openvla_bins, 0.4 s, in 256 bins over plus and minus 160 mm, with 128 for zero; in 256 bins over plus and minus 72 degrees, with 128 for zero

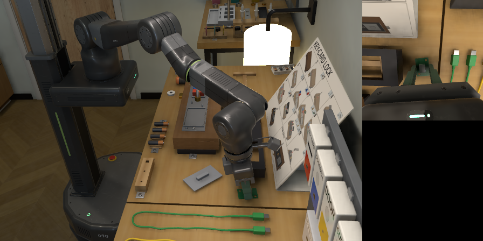R 175 184 957, 25 80 54, -1 56 -83, 32. Camera 721, -8 -82 -56

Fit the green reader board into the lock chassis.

128 128 128 128 128 127 26
